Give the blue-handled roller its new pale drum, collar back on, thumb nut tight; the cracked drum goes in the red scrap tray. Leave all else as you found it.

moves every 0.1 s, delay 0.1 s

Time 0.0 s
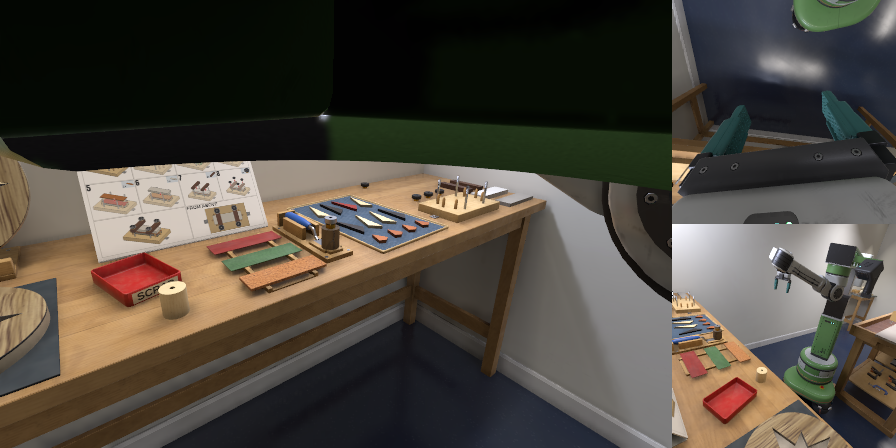C520 R610532359500600500446500416094e528477371

hold
B501500501
B505499503
B510497505
B515496508
B520495511
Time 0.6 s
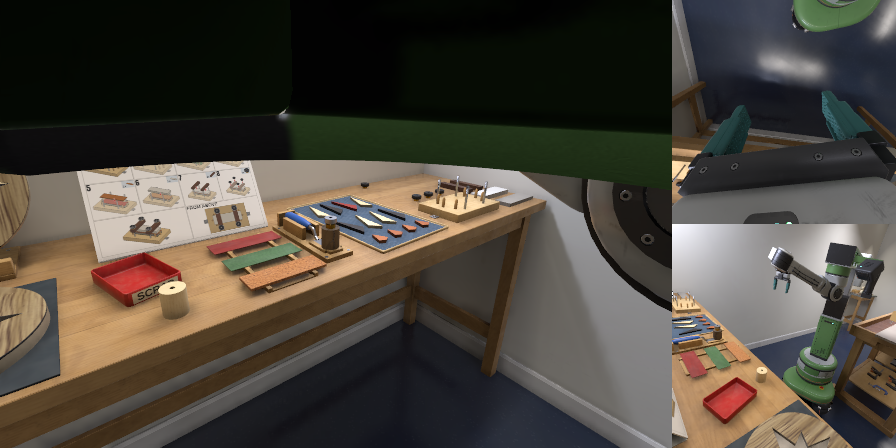C520 R606532361500600500447500415094e525477372

B524494513
B528494515
B532493518
B535492520
B537491520
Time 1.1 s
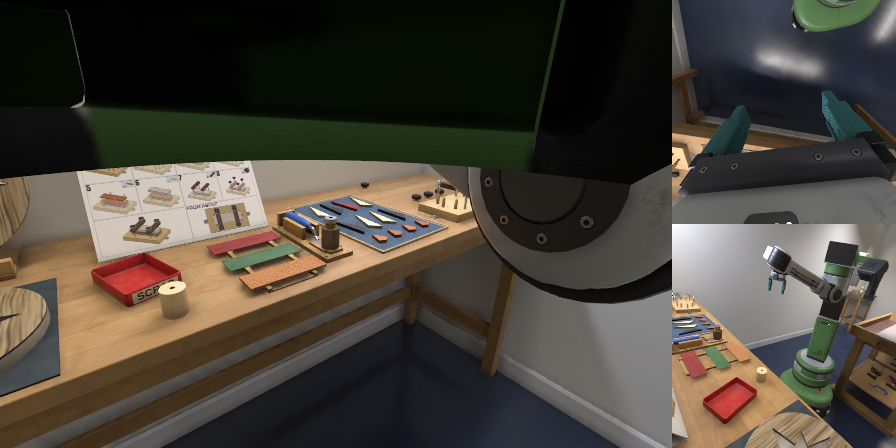C520 R587532371500600500453500412094e508477377

B539491521
B541490523
B542490523
B542490523
B542491523
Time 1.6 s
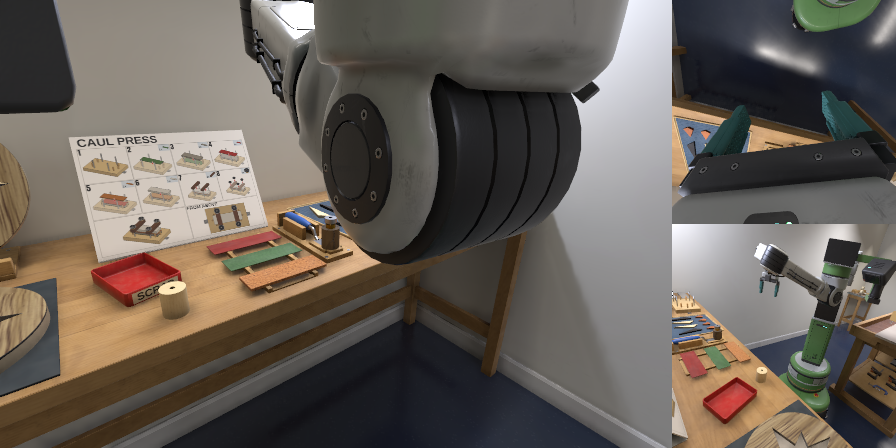C520 R560532385500600500460500408094e480477383

B541491523
B539491522
B537491520
B535492519
B531493517
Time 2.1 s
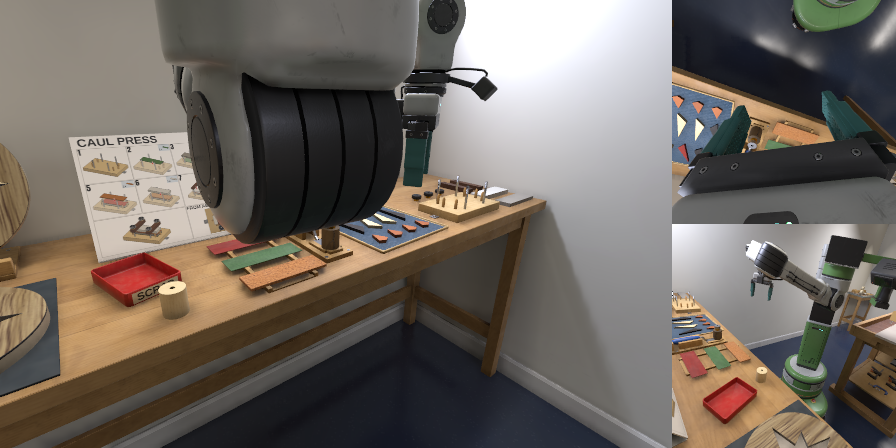C520 R531532395500600500468500405094e452477386

B527493515
B523494513
B519496511
B515497508
B510497505
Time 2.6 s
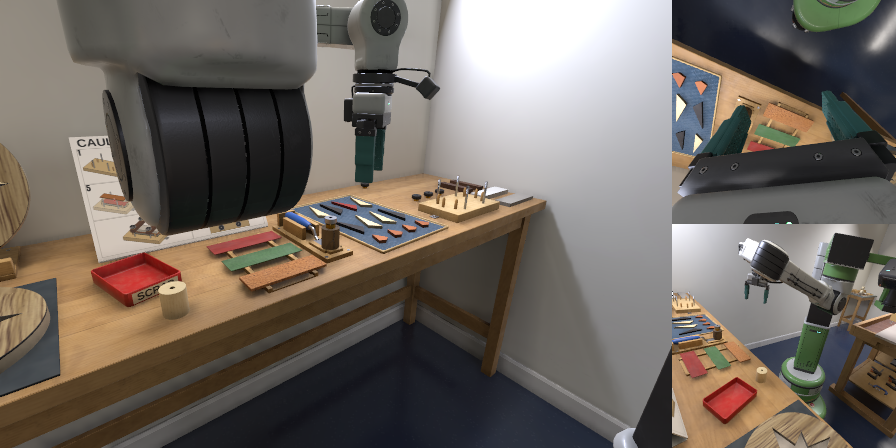C520 R514532399500600500473500404094e433477387

hold
hold
hold
E488498
E462494
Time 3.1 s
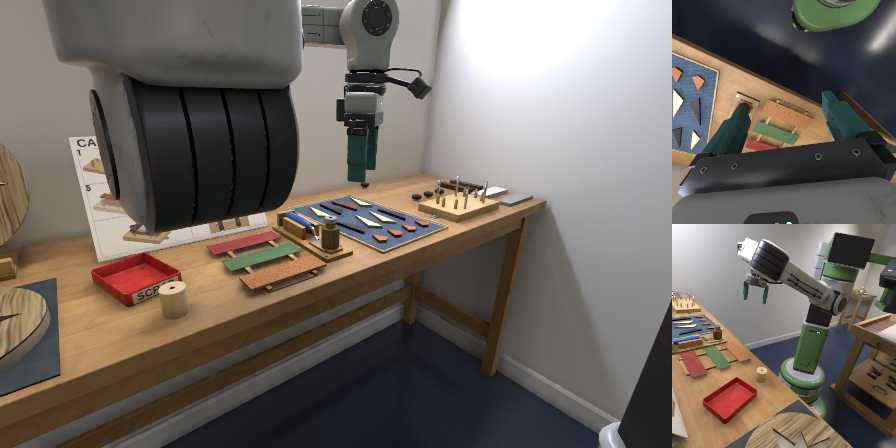C520 R512532400500600500474500403094e430477387

E428489
E400485
E387484
E392484
E414487
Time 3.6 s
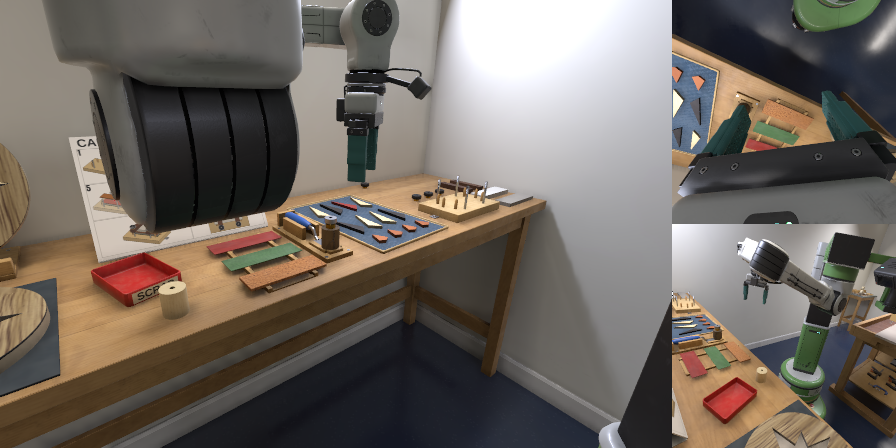C520 R512532400500600500474500403094e430477387

E448492
hold
hold
hold
hold
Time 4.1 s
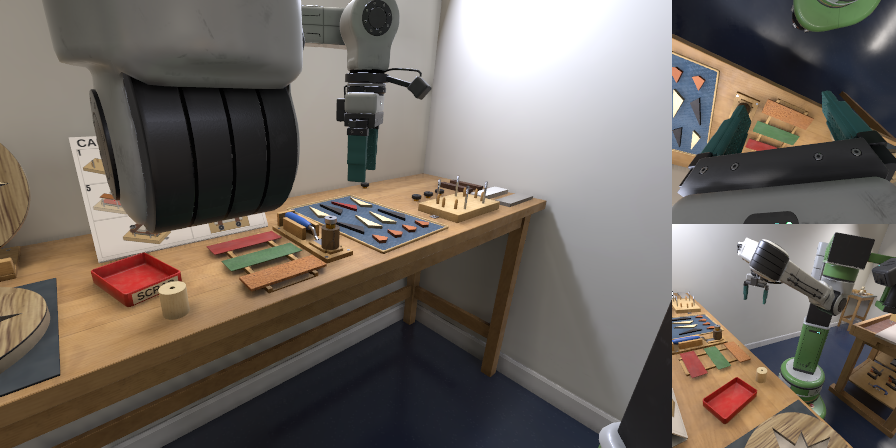C520 R512532400500600500474500403094e430477387

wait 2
R499501502500506500500
R498502506500513500500
R496504511500524500500
R494505515500534500500
R493506518500540500500e498517504
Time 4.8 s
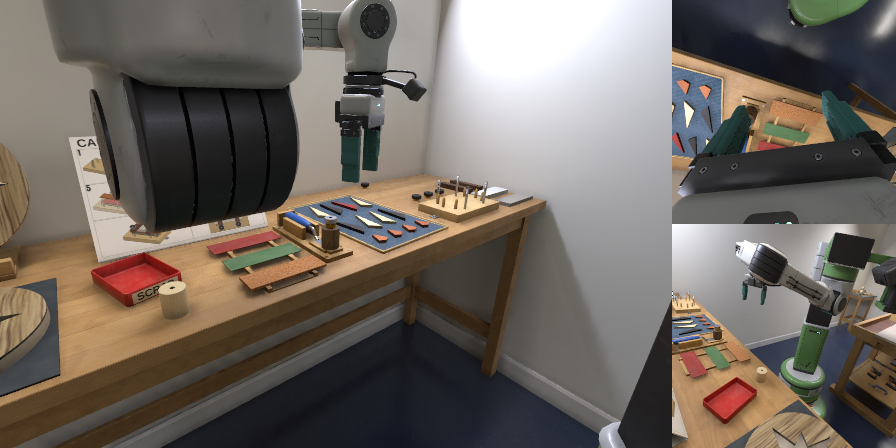C520 R511533403500600500456500410094e430480388

R493507518500543500500e498515503
R493507519500544500500
R493507519500544500500
R494506519501543500500
R493506518501543501500e500509502
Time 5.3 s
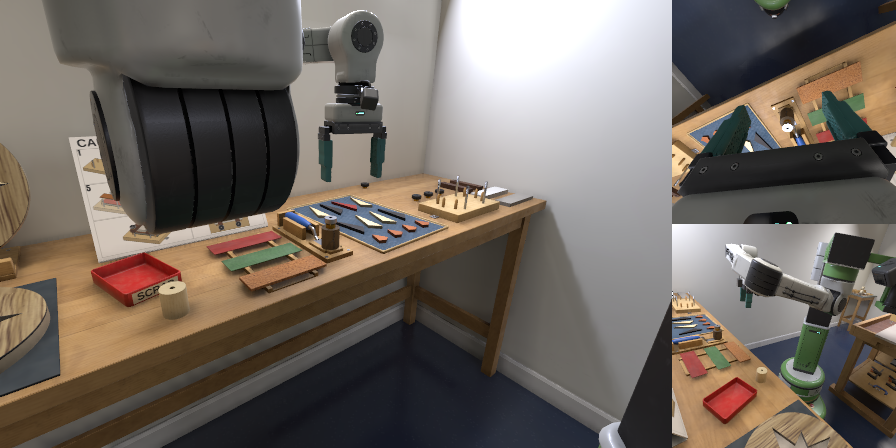C520 R507537413500600499405500467094e428490390

R493507519500544501500e500508502
R493507519500544500500e500510502
R493507519500544500500e501509502
R493507519501544500500
R493507519501544500500
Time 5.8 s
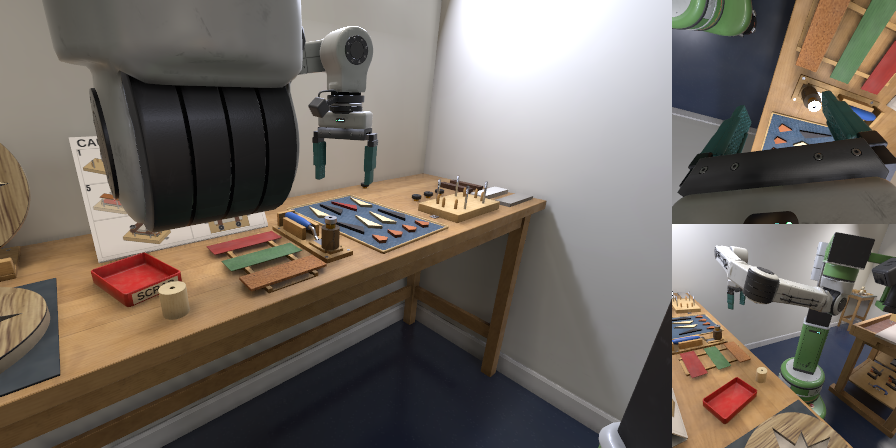C520 R504541423500600500411500546094e429495391

R493506518500543500500
R493507518500543500500e502506502
R493507519500544500500e501503501
R493507519501544500500e503502502
R494506519501544500500
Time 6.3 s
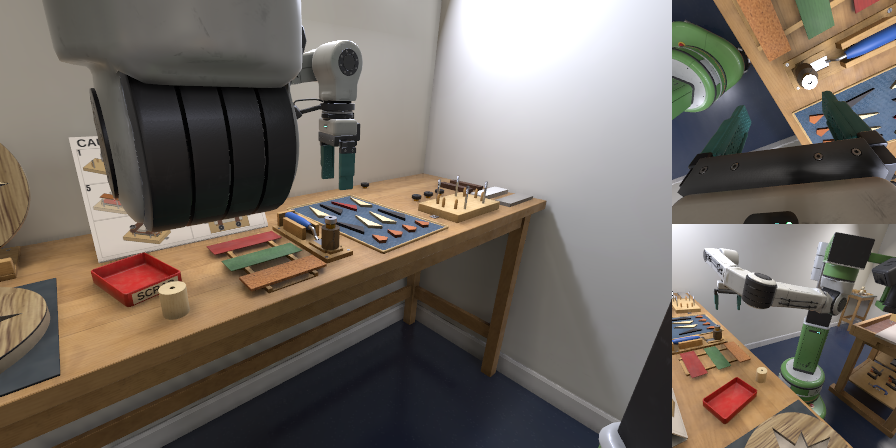C520 R500545433500600499471501596094e429500392

R493506519500544500500
R493507518500543500500
R494506516501538500500e503502502
R495505514501533500500e502499501
R497503510500524500500
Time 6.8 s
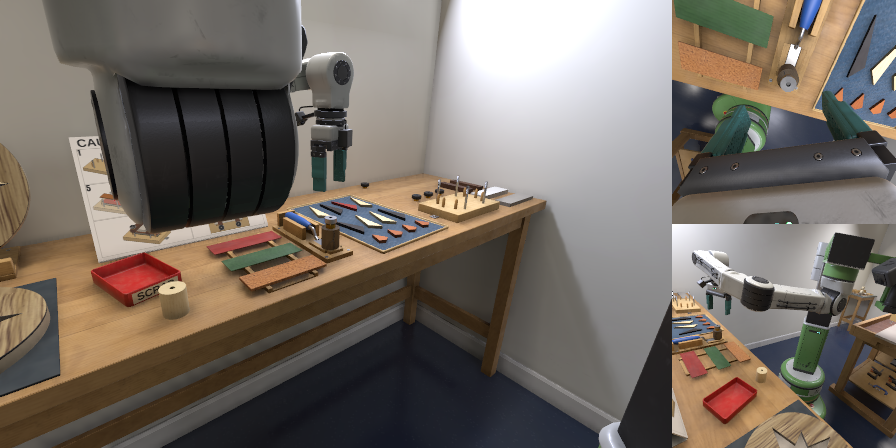C520 R497548443500600500546500589094e431502394

R498502506500515501500
hold
hold
hold
hold
hold
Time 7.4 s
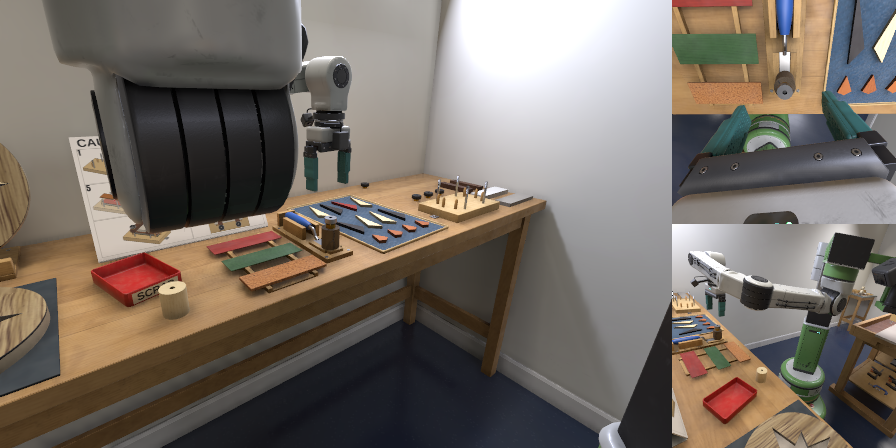C520 R496549446499600500567500574094e432502394

R499499500
hold
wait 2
R501504499500500500460
R502510498500499499460
R503520497500497499460
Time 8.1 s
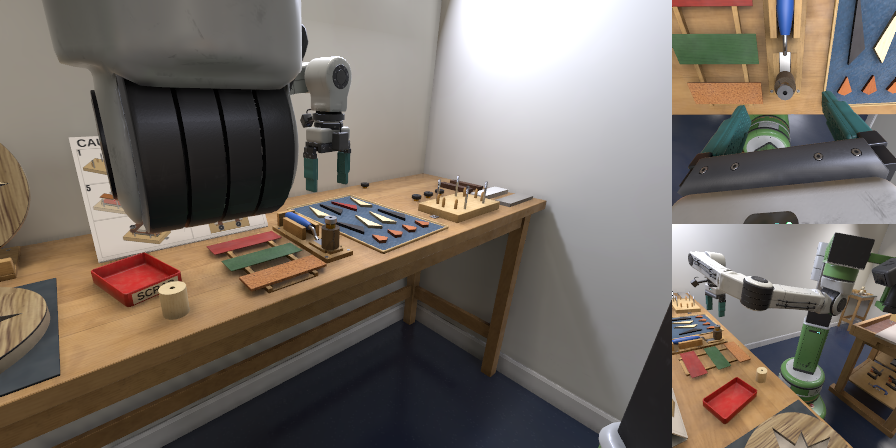C520 R495550446500600500567500575094e432502394

R504527496500496500460
R505529496500496500466
R505527497500496500500
R503523498e499510499
R501518499
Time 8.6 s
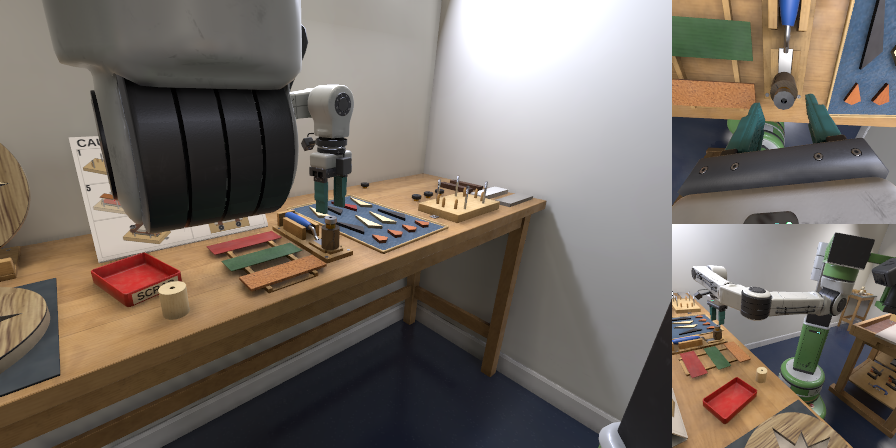C520 R498564444500600500561500579050e432511394

R499514500
R500512500
R500509500
R500505500
R500502500
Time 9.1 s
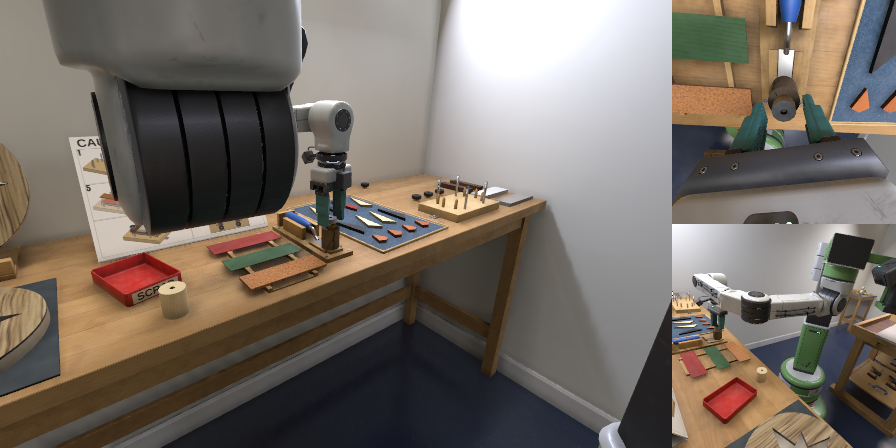C520 R498571444500600500561500579048e432514394

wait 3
R500500500500500500460
R500500500500500500460
R500500500500500500460
hold
hold
R501499500500500500461
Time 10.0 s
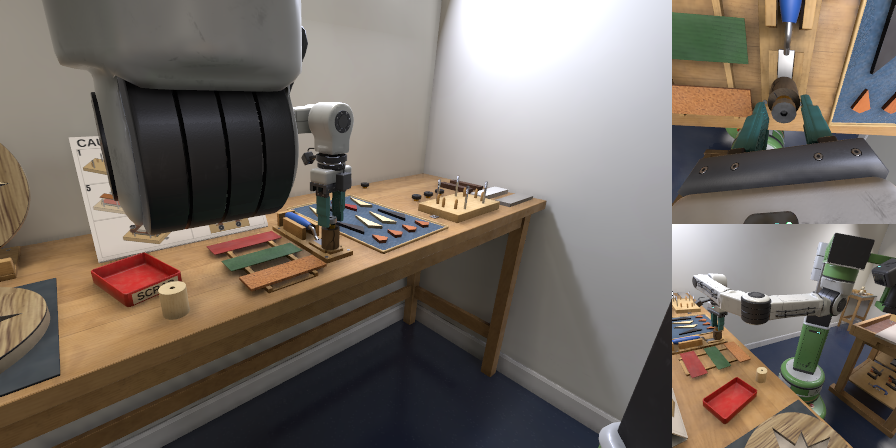C520 R498571444500600500561500579039e432515394

hold
hold
R500499500500493500500
R500499500500480500500
R500499500500467500500e500499500
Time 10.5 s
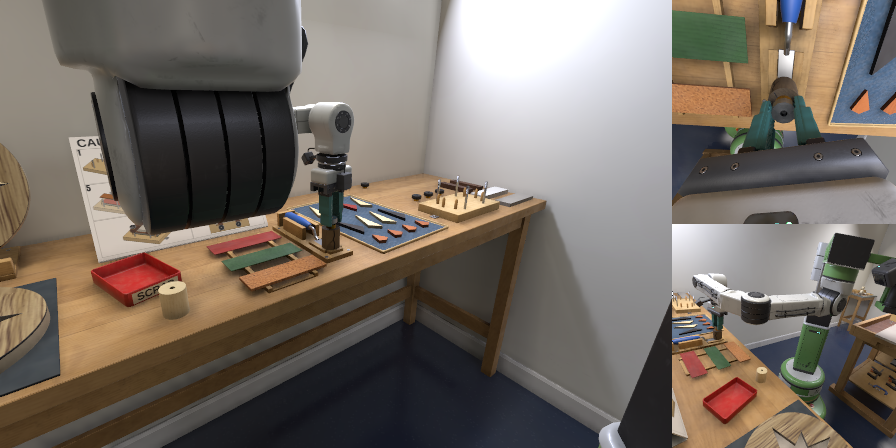C520 R498571444500600500558500581028e432515394

R500499500500456500500
R500499499500449500500
R500499499500447500500e499503499
R500499500500448500500
R500499500500448500500
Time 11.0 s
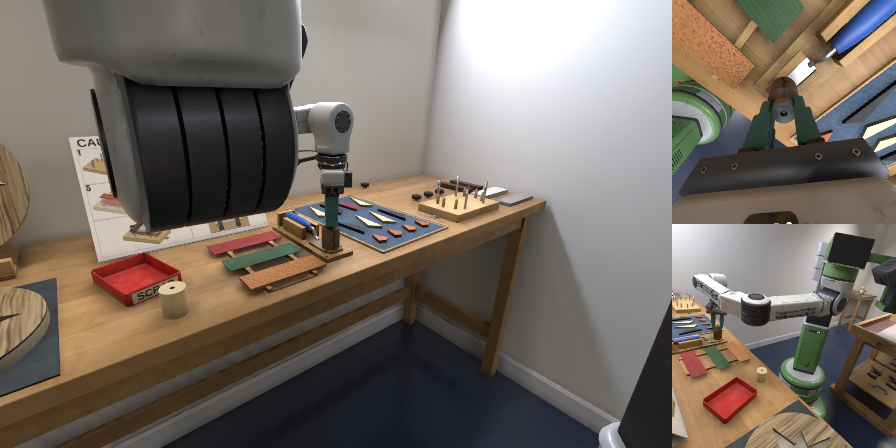C520 R498571444500600500493500600028e432516394

R500499500500447500500e500501500
R500499500500447500500
R500499499500448500500
R500499499500448500500e501504500
R500499499500448500500
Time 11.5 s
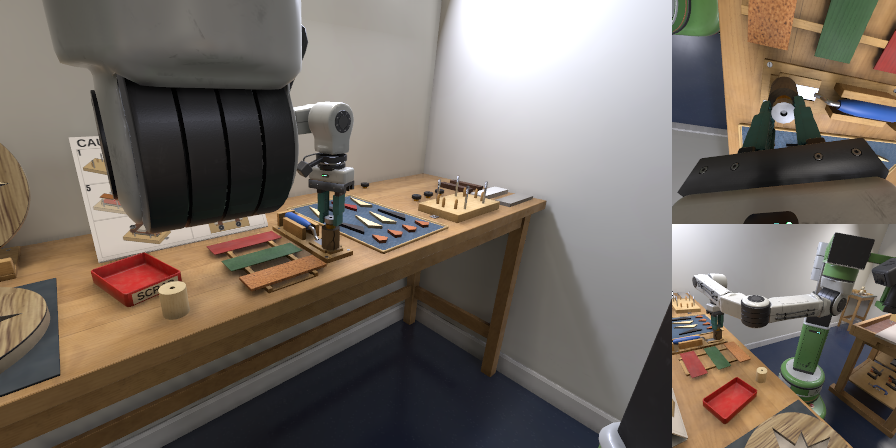C520 R498571444500600500409500542028e432518394

R501499499500447500500e501504500
R501499500500447500500
R501499500499448500500e501503500
R501499499500448499500
R501499499500448500500
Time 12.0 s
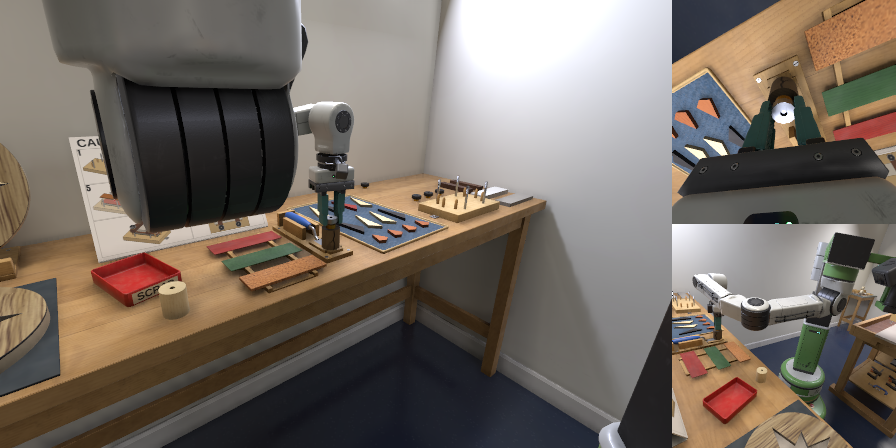C520 R497571444500600500414500450028e433520394

R501499499500448500500e501503500
R501499500500447499500
R501499500500447499500
R501499500500448499500e502506500
R501499499501452500500
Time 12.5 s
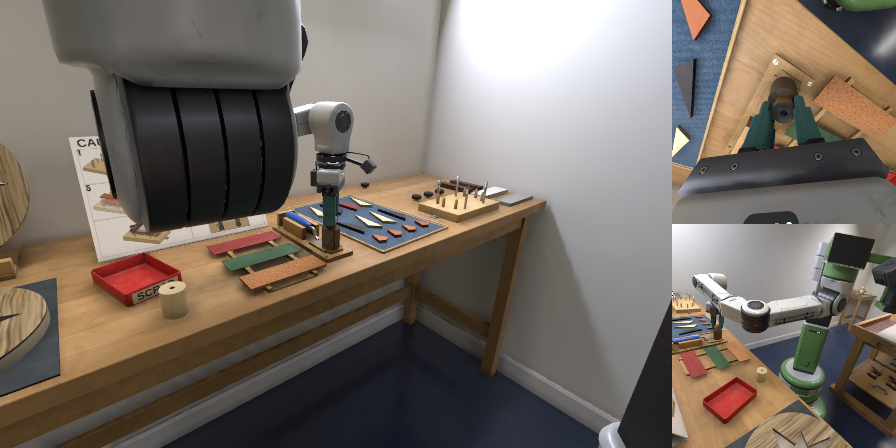C520 R497571444500600500493500400028e433523394

R501499499501460500500
R500499500500473499510
R500499500500488499500
hold
hold
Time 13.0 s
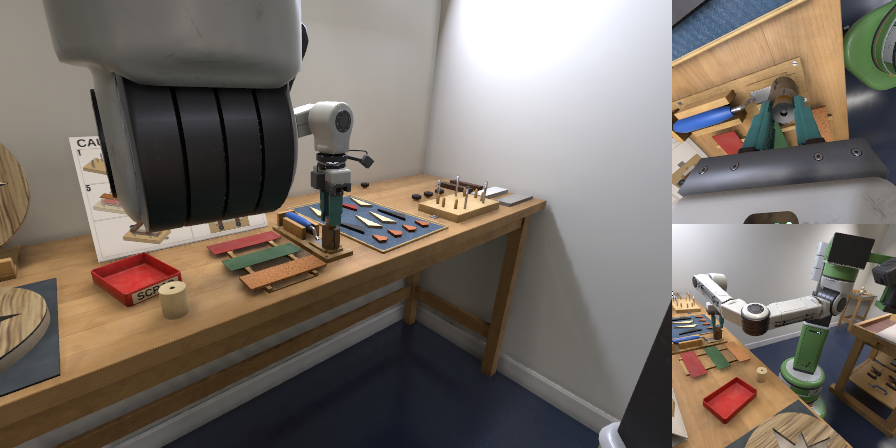C520 R498571444500600500550500414028e434526393

hold
hold
hold
hold
R500500500500513500500e498495500
R500500500500528500500
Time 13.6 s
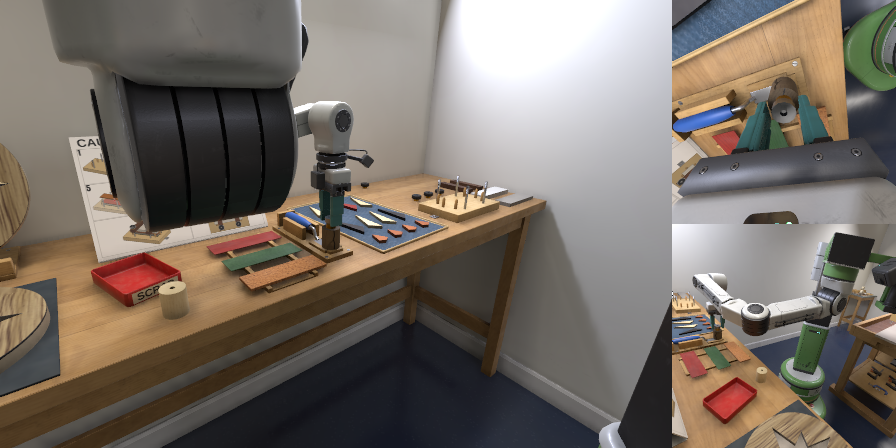C520 R498571444500600500548500412038e434526393

R500499500500542500500
R500500500500550500500e499493501
R500500500500554501500
R500499500500555500500
R501499499500555500500e498493500
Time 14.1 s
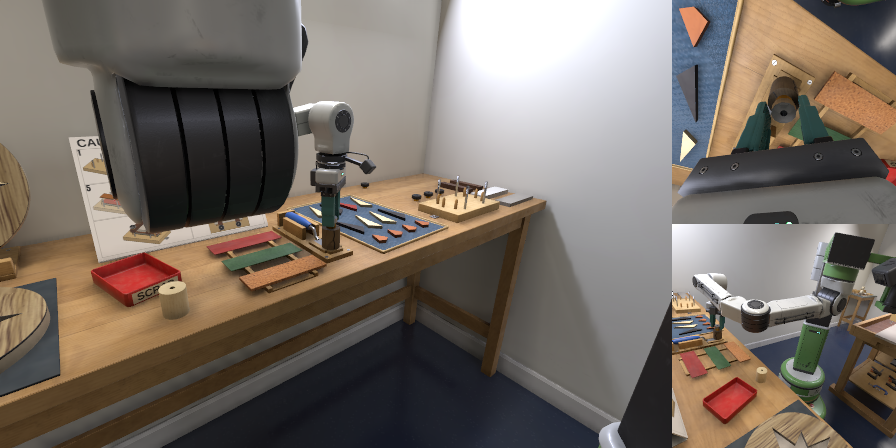C520 R498571444500600500477500403038e433522393

R500500500500555500500
R500500500500555500500
R500500500500555500500e499496500
R500499500500555500500
R500499500500555500500e500493501
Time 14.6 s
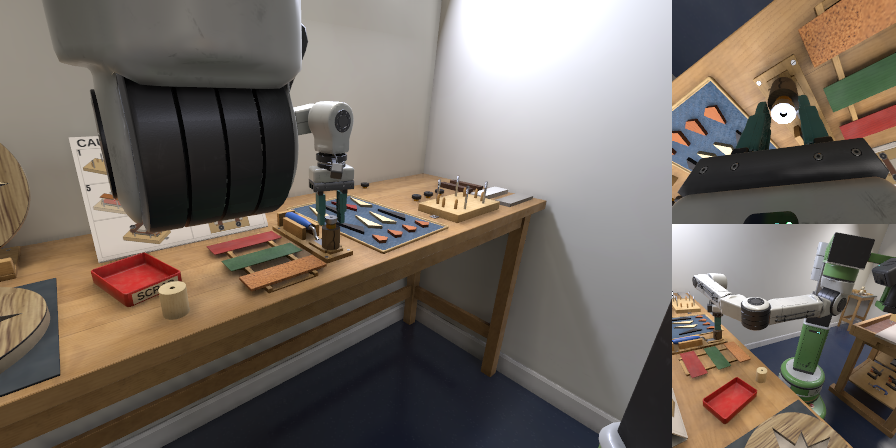C520 R498571444500600500402500478038e432520394

R500500500500555500500
R500500500500555500500
R501500499500555500500e500494501
R501500499501555500500
R500499500501555500500
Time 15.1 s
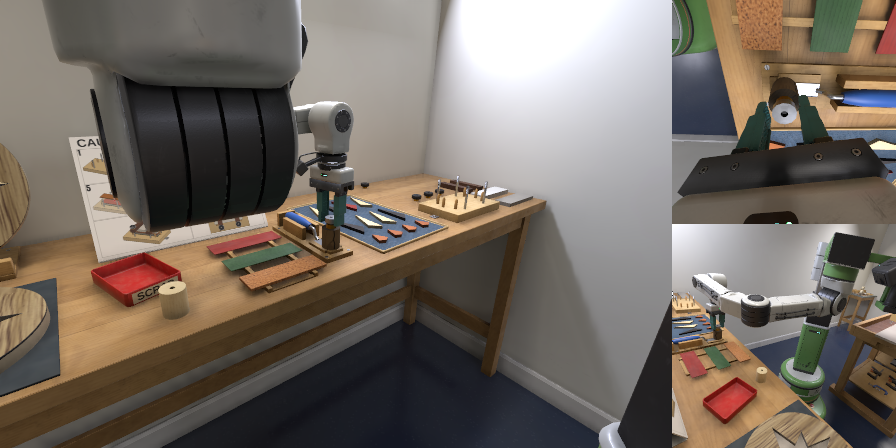C520 R498571444500600500430500571038e432517394

R500500500500555501500e501496501
R500500500500555501500
R500499500500555500500
R500499500500555500500e498496499
R500500500500555500500
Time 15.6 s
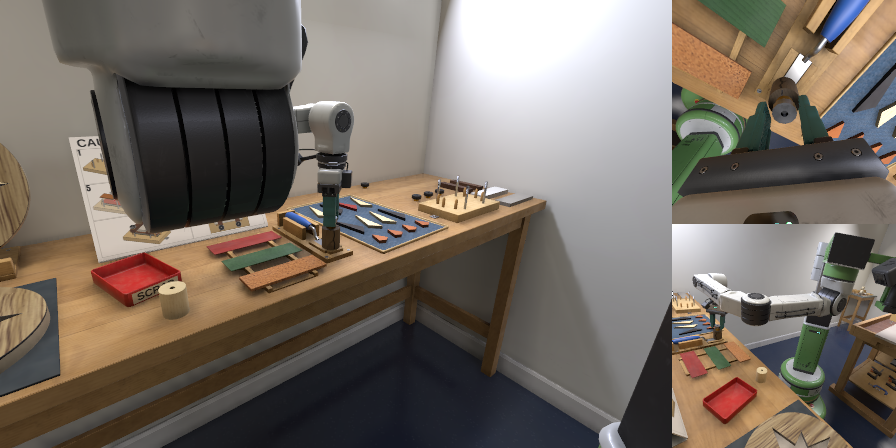C520 R498571444500600500524500597038e432516394

R500500500500555500500
R500500500500555500500e501496501
R500499500500555500500
R500499500500555500500
R500500500500555500500e498497499
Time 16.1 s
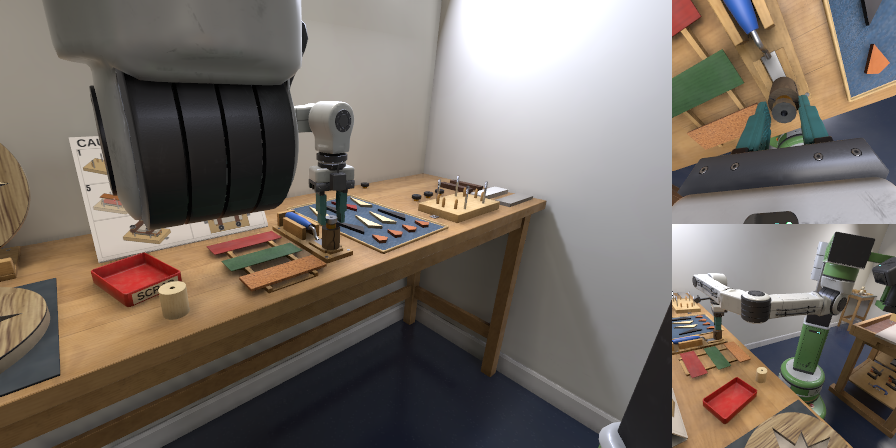C520 R498571444500600500595500531038e432514394

R500500500500553500500
R500499500500546500500
R500500500500536500500
R500500500500520500500
R500500499500507500500
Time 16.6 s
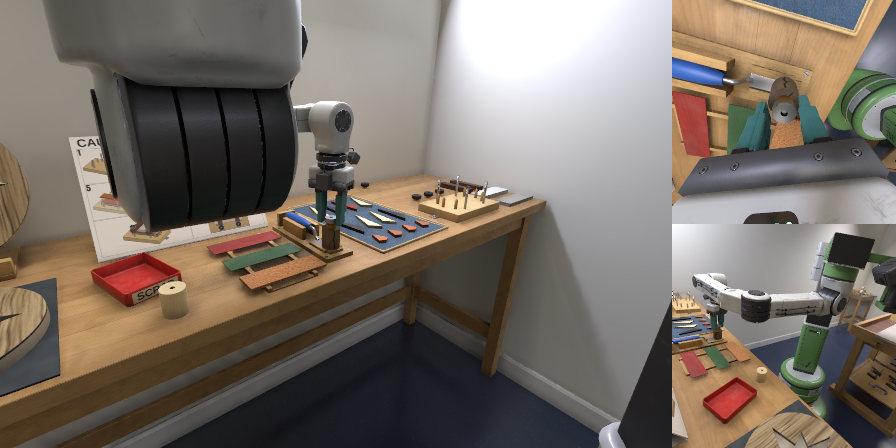C520 R498571444500600500588500453038e432513394

hold
R501499500500500500462
hold
hold
hold
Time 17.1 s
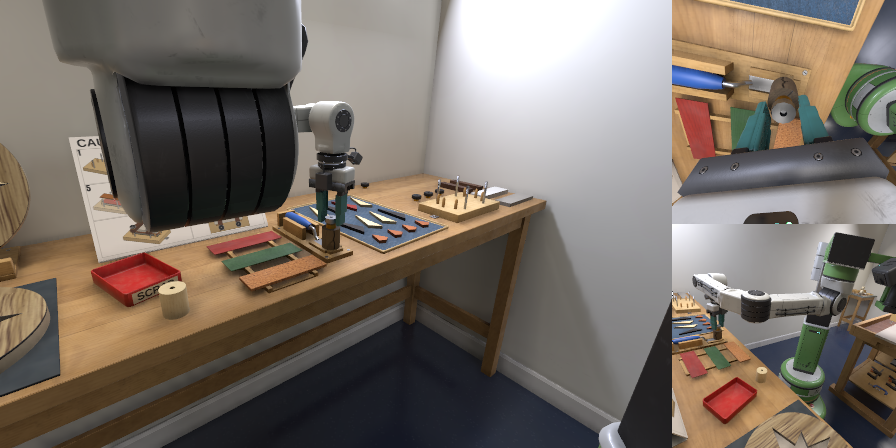C520 R498571444500600500587500450038e432513394

R500500500
hold
hold
hold
R500500499500498500500e498497499
R500500499500486500500e498497499
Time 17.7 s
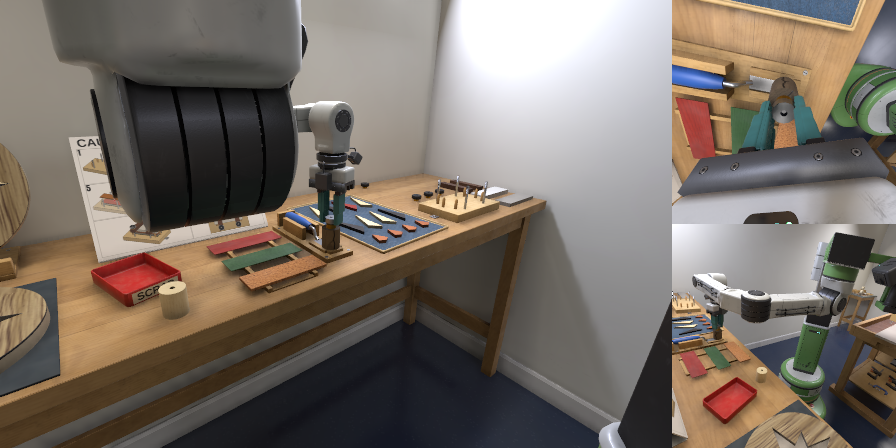C520 R498571444500600500587500450028e432513394

R500500500500473500500
R500500500500459500500
R500500500500450500500e500500500
R500500500500446500500
R500500500500445500500
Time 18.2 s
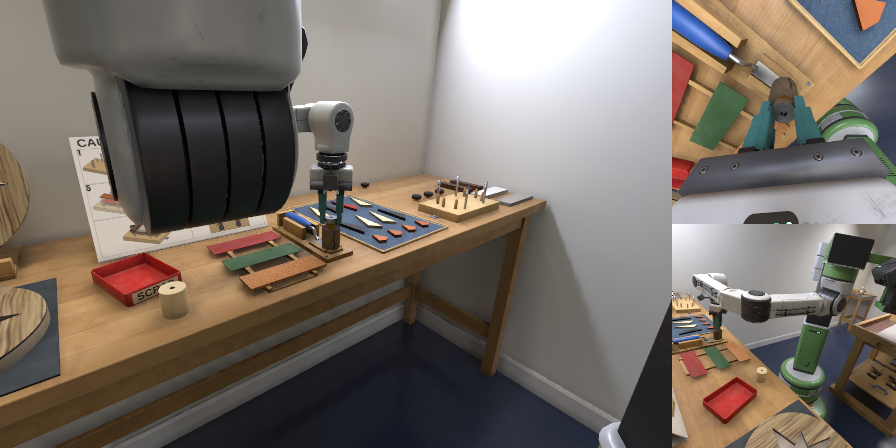C520 R498571444500600500600500504028e432513394

R500500500500445500500e499503499
R500500500500445500500
R500500500500445500500
R500500500500445500500e499502499
R500500500500445500500
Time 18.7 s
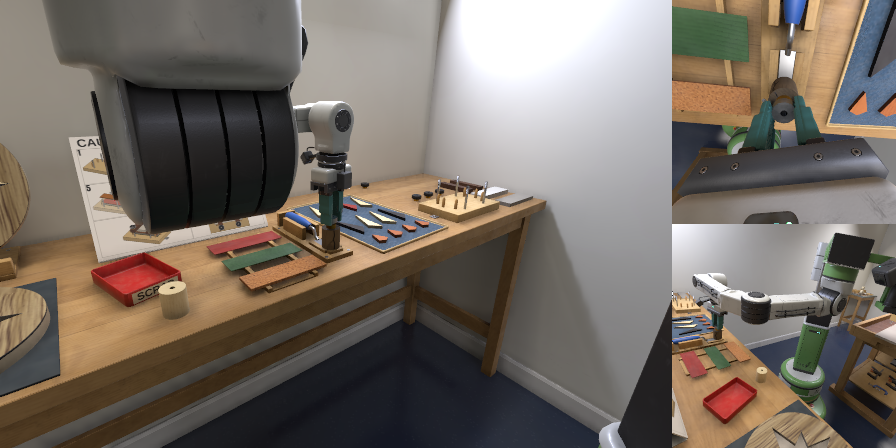C520 R498571444500600500550500587028e432515394

R500500500500445500500e500500500
R500500500500444500500
R500500499500444500500
R500500499500445500500e501505500
R500500500500445500500
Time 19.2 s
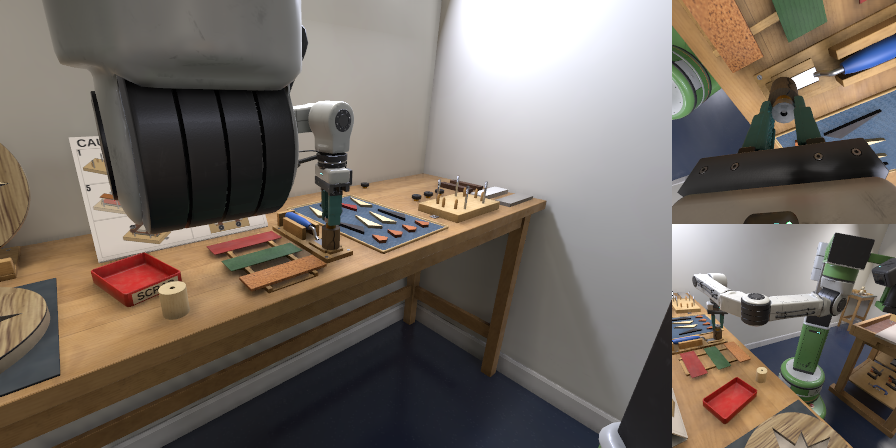C520 R498571444500600500452500588028e432516394

R500500500500445500500e502502501
R500500500500445500500
R500500499500445500500
R500500499500445500500e499503499
R500500500500445500500
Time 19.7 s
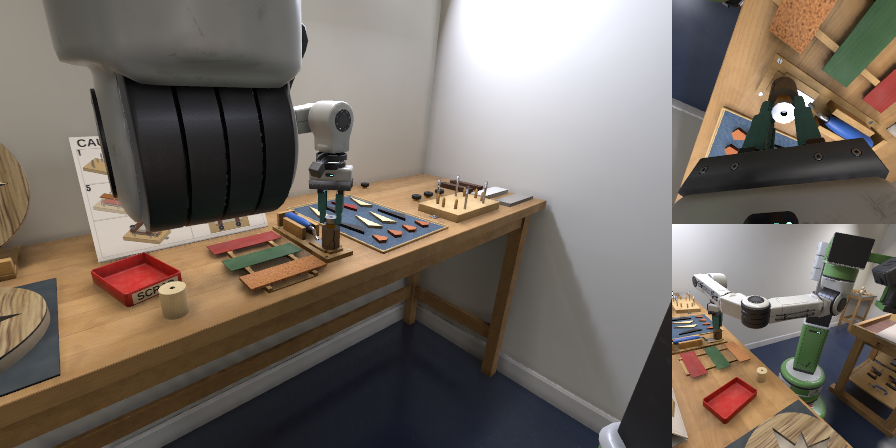C520 R498571444500600500400500506028e432519394

R500500500500445500500
R500500500500445500500e501504500
R500500499500445500500
R500500499500445500500
R500500500500445500500e502506500
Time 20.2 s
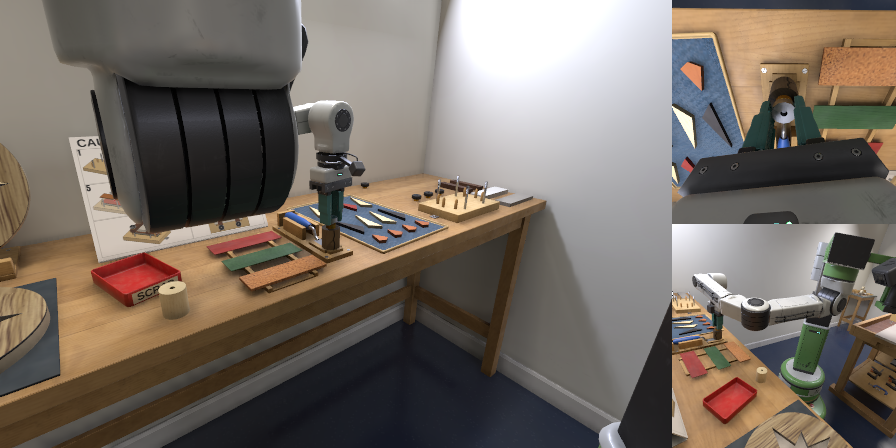C520 R498571444500600500442500418028e433521394

R501500500500445500500
R500500500500446500500e501504500
R500500500500454500500
R500500500500464500510
R500500500500480500500
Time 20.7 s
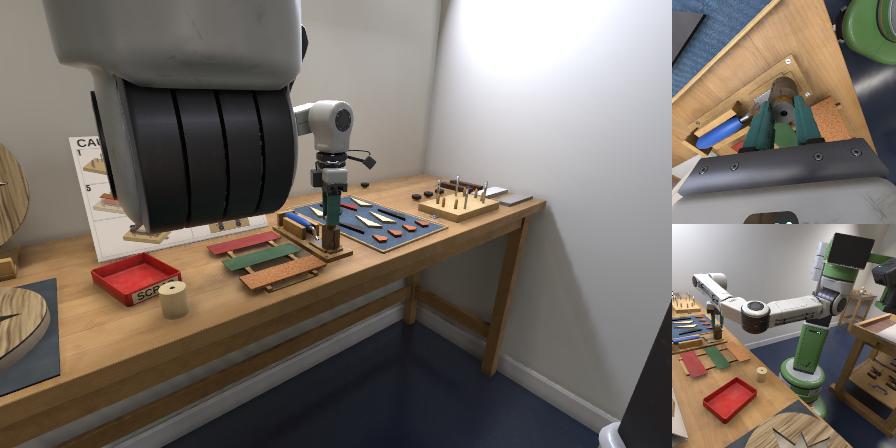C520 R498571444500600500534500406028e433524393

R500500500500493500500
hold
hold
hold
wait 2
R500499499500513500500
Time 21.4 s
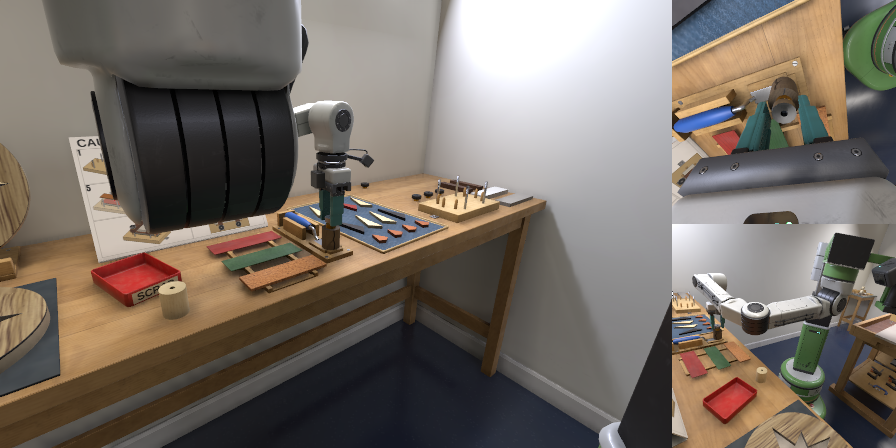C520 R498571444500600500550500414038e434525393

R500499499500528500500e498494500
R500500500500542500500
R500500500500550500500
R501500500500554500500e498493500
R500500500500555500500
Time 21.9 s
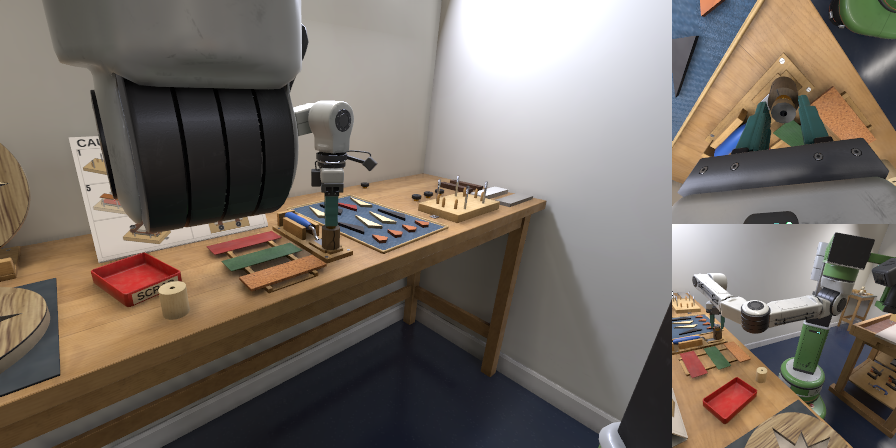C520 R498571444500600500497500400038e433523393

R500500500500555500500
R500500500500555500500e498493500
R500499500500555500500
R500499500500555500500
R500500500500555500500e499495500
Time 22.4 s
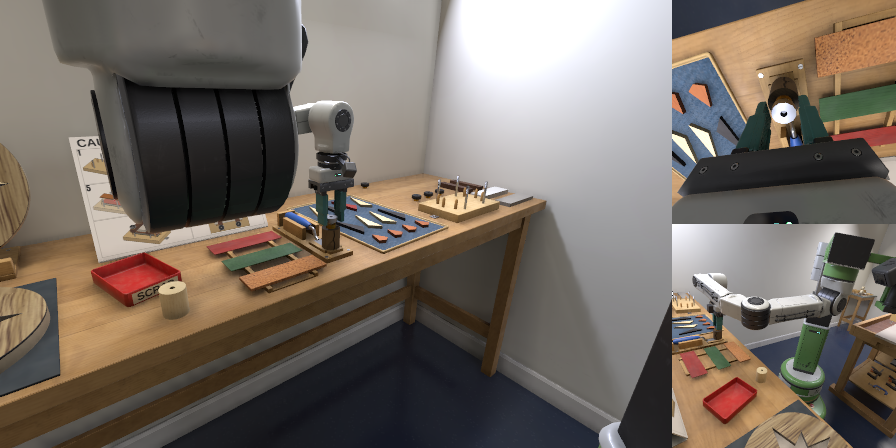C520 R498571444500600500413500450038e432519394

R500500500500555500500
R500499500500555500500
R501500499500555500500e499495500
R501500499500555500500
R500500500500555500500
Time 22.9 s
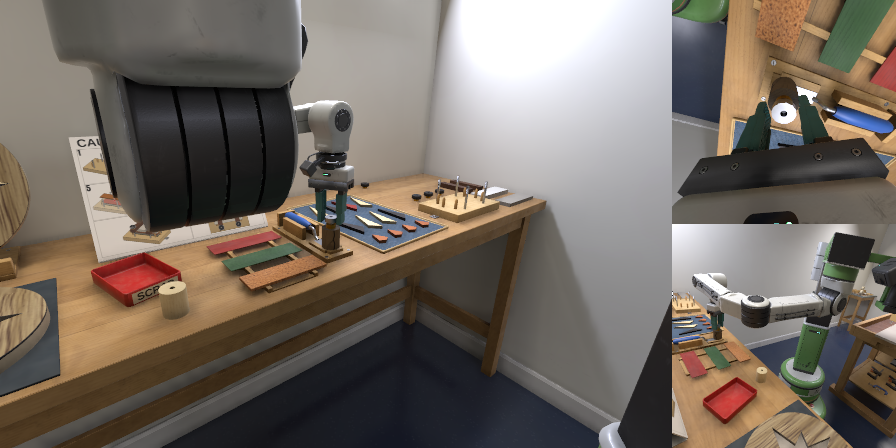C520 R498571444500600500412500547038e432517394

R500499500500555500500e499495500
R500499500501555500500
R500499500501555500500
R500500500500555500500e501496501
R500500500500555501500
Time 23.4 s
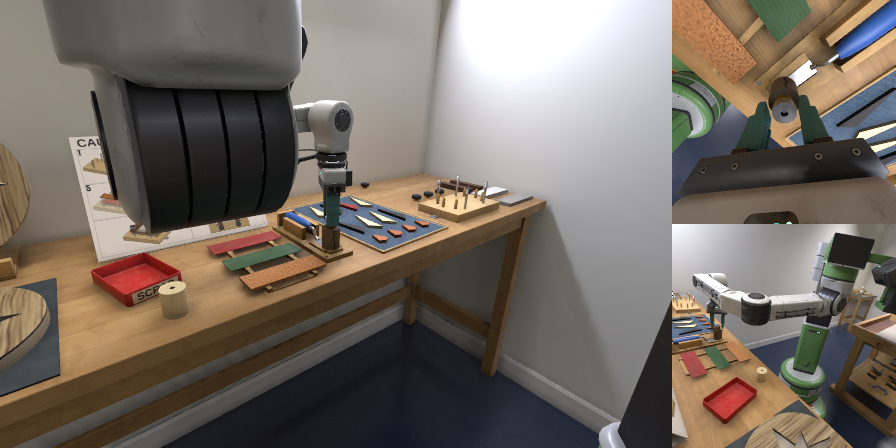C520 R498571444500600500493500600038e432516394

R500500500500555500500
R500500500500555500500e501497501
R500500500500555500500
R500499500500555500500
R500500500500555500500e498497499
